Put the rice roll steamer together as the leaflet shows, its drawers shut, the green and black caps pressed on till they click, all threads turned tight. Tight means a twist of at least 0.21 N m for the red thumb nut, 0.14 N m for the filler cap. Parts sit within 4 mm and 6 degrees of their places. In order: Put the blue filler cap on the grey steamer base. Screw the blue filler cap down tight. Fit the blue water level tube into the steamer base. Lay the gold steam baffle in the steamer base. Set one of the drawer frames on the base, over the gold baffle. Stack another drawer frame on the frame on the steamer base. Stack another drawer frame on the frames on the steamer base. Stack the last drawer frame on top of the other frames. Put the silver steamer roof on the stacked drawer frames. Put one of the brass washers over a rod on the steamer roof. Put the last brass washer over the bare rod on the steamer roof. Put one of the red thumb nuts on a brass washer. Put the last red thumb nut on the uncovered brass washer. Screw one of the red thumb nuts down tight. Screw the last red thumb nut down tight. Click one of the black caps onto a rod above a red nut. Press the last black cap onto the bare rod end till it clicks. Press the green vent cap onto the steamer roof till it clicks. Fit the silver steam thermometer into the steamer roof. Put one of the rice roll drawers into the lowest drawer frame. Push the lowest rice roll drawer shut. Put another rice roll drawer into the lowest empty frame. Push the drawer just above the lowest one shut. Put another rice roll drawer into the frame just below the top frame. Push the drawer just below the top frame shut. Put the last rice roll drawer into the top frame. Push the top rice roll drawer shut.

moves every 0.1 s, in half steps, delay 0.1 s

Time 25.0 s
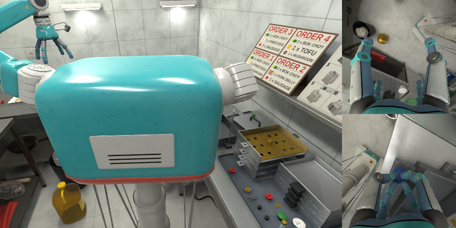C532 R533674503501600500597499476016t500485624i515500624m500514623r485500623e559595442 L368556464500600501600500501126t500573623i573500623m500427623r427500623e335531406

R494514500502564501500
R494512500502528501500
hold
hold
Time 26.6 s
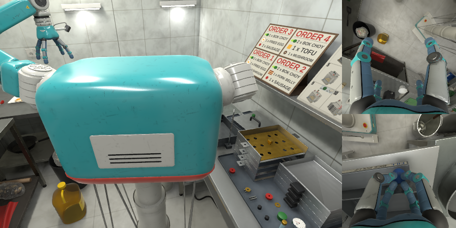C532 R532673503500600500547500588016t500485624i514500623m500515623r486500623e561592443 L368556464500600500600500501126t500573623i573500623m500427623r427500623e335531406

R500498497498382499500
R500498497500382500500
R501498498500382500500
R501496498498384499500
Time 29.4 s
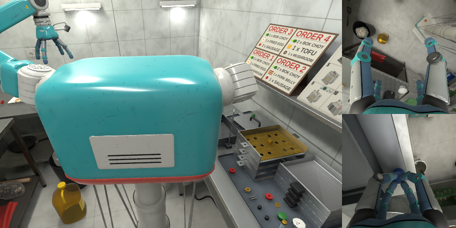C532 R532674503500600500440500580015t500486623i512500622m500514623r485500623e560593443 L368556464500600501600500501126t500573623i573500623m500427623r427500623e335531406

R498512499502594501500i505500503r502500500
R498512499500594500500
R498512499500594500500i507500503r503500500
R500512497502594501500i507500503
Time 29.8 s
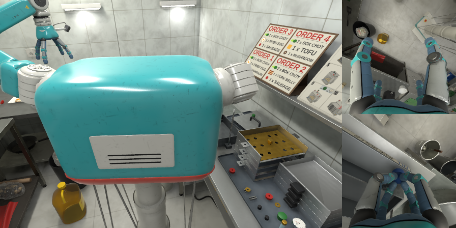C532 R532674504500600500506500600015t500486623i511500622m500514623r484500623e559595442 L368556464500600501600500501126t500573623i573500623m500427623r427500623e335531406

R498514496500594503500i508500503r504500500
R498514496500594503500i507500503r504500500
R495512496502596501500r504500500
R494512495502594501500r504500500
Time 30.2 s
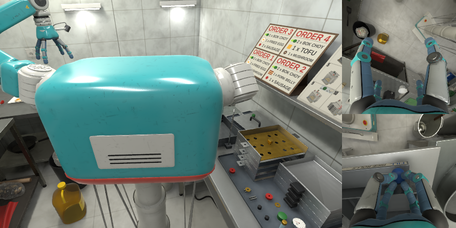C532 R532674504501600500569500573015t500486623i516500624m500514623r485500623e558597441 L368556464500600501600500501126t500573623i573500623m500427623r427500623e335531406

R494512498500594503500t500499501i498500499
R491512498502594504500i496500498
R491512498503594503500
R493512499502596501500i496500498
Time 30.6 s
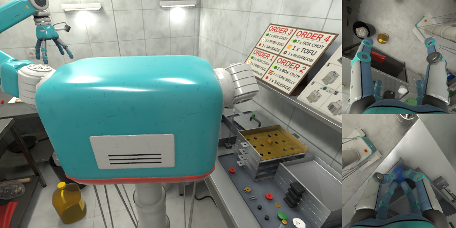C532 R533675503501600499599499512016t500486623i518500625m500514623r486500623e557599440 L368556464500600501600500501126t500573623i573500623m500427623r427500623e335531406

R494512500502594501500
R494512500503594503500i495500497
R494512500503566500500i494500497
R496512499502530501500i494500497
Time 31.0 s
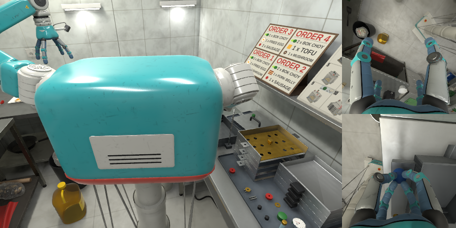C532 R532675503500600499584500445017t500485624i517500624m500515623r486500623e556601439 L368556464500600501600500501126t500573623i573500623m500427623r427500623e335531406

R497512500502508501500i495500498
Rm500498500
Rt500499500i498500499m500500501r500500501
R497506500t500490500i507500500m500510501r490500501
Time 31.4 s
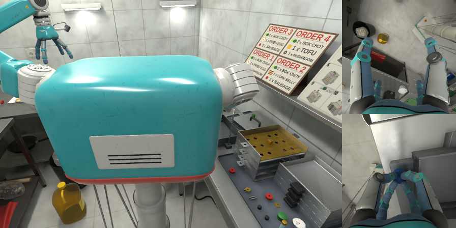C532 R532675503500600500576500435017t500485624i514500623m500515623r487500623e556601439 L368556464500600501600500501126t500573623i573500623m500427623r427500623e335531406

R497496500t500487499i513500499m500515500r484500500
R498492499500472500500i513500501m500517500r482500500
R501492498500434500500m500509500r491500500
R500494497500412500500m500502500r497500500
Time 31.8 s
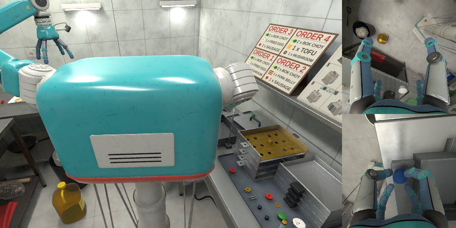C532 R532674504500600499585500447042t500473623i525500622m500529623r472500623e557602439 L368556465500600500600500501126t500573623i573500623m500427623r427500623e335531406

R498496499500404500500m500498500r501500500e508486506
R500496500500404500500
R503498500500404500500
R501498498500404500500
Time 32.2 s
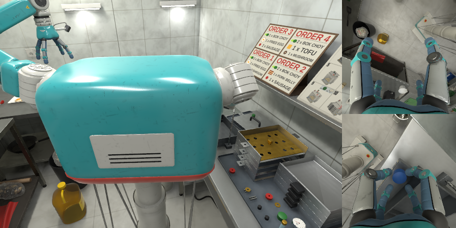C532 R532674504500600500599500516043t500472623i527500623m500528623r472500623e558599440 L368556464500600500600500501126t500573623i573500623m500427623r427500623e335531406

R500496497498406499500
R498496499498404499500
R500498500500406500500
R501504498500434500500
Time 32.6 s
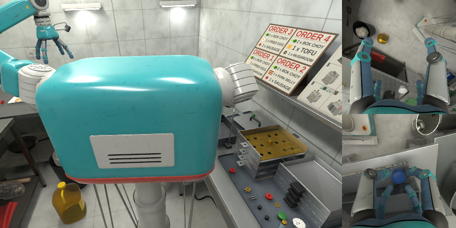C532 R532674504500600500557500582043t500472623i527500623m500528623r472500623e559598441 L368556464500600500600500501126t500573623i573500623m500427623r427500623e335531406

R500512497500470500500
R500516497
R500518497
R500512497
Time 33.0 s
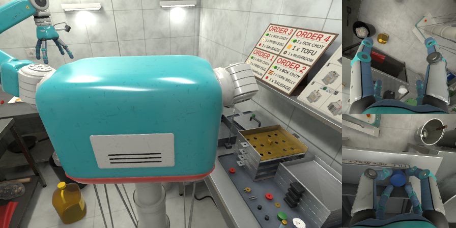C532 R532677504500600500545500589043t500472623i527500623m500528623r472500623e557598441 L368556464500600500600500501126t500573623i573500623m500427623r427500623e335531406

hold
hold
Rt500501500i499500500m500498500r502500500
Rt500509500i495500500m500490500r505500500
R500498500t500510500m500495500r505500500
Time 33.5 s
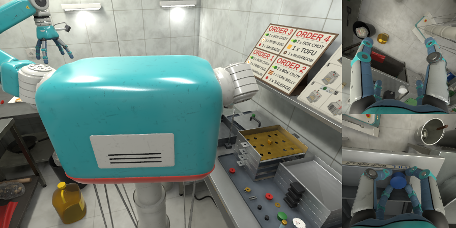C532 R532678503500600500545500589041t500473623i527500623m500527623r473500623e556599440 L368556464500600500600500501126t500573623i573500623m500427623r427500623e335531406

Rt500504500i495500500m500494500r505500500
Rt500499500i495500500m500499500r501500500
Ri495500500
Rt500510496i488500495m500486494r514500494
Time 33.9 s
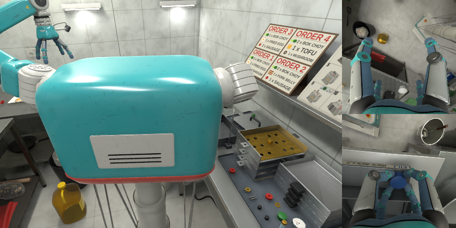C532 R532678504500600500545500589032t500477623i521500623m500523624r475500624e556599441 L368556464500600500600500501126t500573623i573500623m500427623r427500623e335531406

Rt500523489i473500483m500469482r532500482
Rt500529483i466500473m500462472r540500472
Rt500524486i472500480m500468478r534500478
Ri473500481
Ri473500482
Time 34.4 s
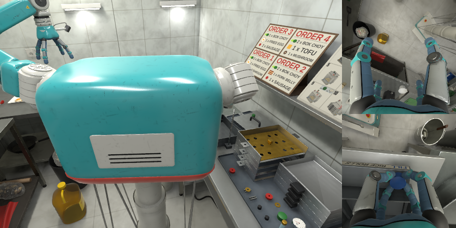C532 R532679504500600500545500589026t500480623i517500621m500520623r477500623e555599441 L368556464500600500600500501126t500573623i573500623m500427623r427500623e335531406

Rm500468479
R500496497500506500500
R500496497500514500500
R500496497502520501500i472500481m500467478r535500477
R500496497502522501500t500526483i469500477m500464473r539500472
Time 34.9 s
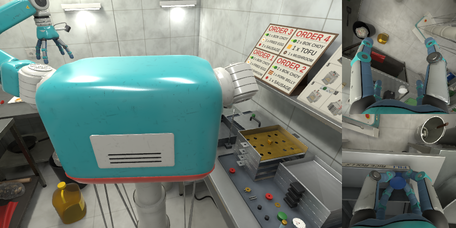C532 R532679504500600500550500587026t500480622i517500621m500520623r477500623e555599441 L368556464500600500600500501126t500573623i573500623m500427623r427500623e335531406

R500496497500518500500t500529480i466500473m500461468r542500468
R500496497500512500500t500530478i464500470m500459465r543500465
R500496497500508500500
R500496497502508501500
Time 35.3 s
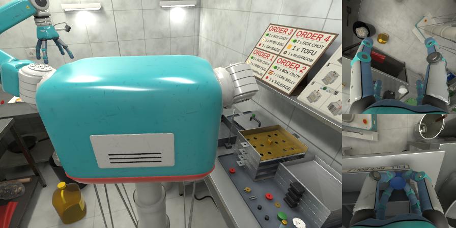C532 R532679504500600500560500580026t500481622i517500621m500520623r477500623e555599440 L368556465500600500600500501126t500573623i573500623m500427623r427500623e335531406

R500496497502508501500
R500496497500508500500
R500496497500508500500
R500496497500508500500
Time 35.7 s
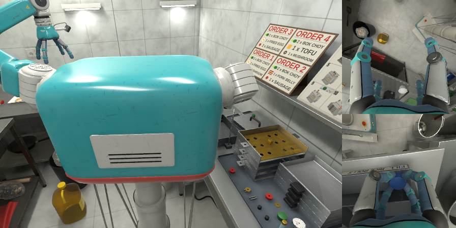C532 R532679504500600500564500577026t500481622i517500621m500520623r477500623e555599440 L368556464500600500600500501126t500573623i573500623m500427623r427500623e335531406

R500496497502508501500
R500496497502508501500
R500496497500510500500
R500496497500508500500e503494503
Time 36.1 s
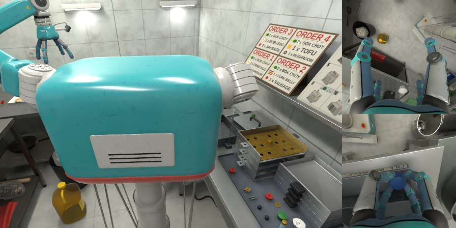C532 R532679504500600500567500574026t500481622i517500621m500520623r477500623e555599440 L368556464500600500600500501126t500573623i573500623m500427623r427500623e335531406

R500496497502508501500e506494502
R500496497502508501500i465501471m499459465r543501465e503498500
R500496497500508500500e500500497
R500496497500510500500
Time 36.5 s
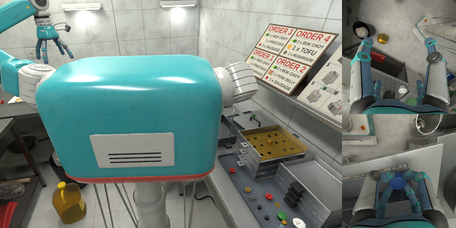C532 R532679504500600500571500571026t500481622i517500621m500520622r477500623e555598441 L368556465500600500600500501126t500573623i573500623m500427623r427500623e335531406

R500496497500498500500 B500500500
hold
hold
Ri465501472m499459465r543501465
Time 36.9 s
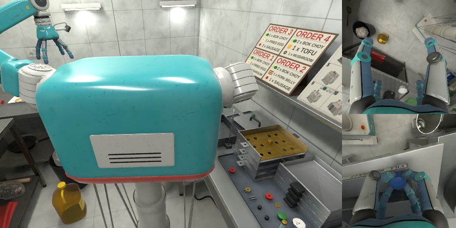C532 R532679504501600500570500571026t500481622i517500621m500520622r477500623e555599441 L368556465500600500600500501126t500573623i573500623m500427623r427500623e335531406

hold
hold
Ri465501472m499459465r543501465e498510493
Ri465501472m499459465r543501465e493518489
Ri465501472m499459465r543501465e489518488
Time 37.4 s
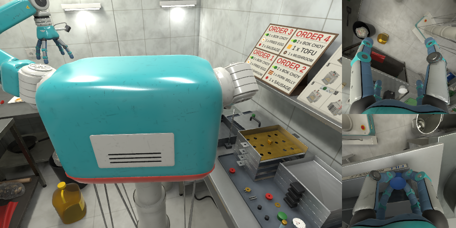C532 R532679504501600500571500571026t500481622i517500621m500520623r477500623e555599440 L368556465500600500600500501126t500573623i573500623m500427623r427500623e335531406

Ri465501472m499459465r543501465e489518488
R498496499i465501472m499459465r543501465e488516487
Rt500524486i472501481m499466476r536501476e486514488
Rt500509496i489501495m499486494r514501494
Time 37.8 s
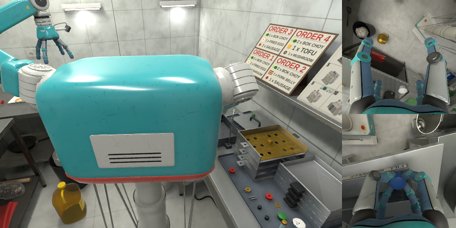C532 R532679504501600500571500571026t500481622i517500621m500520623r477500623e552603438 L368556464500600500600500501126t500573623i573500623m500427623r427500623e335531406

Rt500499500i501500500m500501500r499500500
Rt500498500i502500500m500502500r498500500
R500496497t500497500i503500500m500503500r498500500
Rt500497500i503500500m500503500r497500500
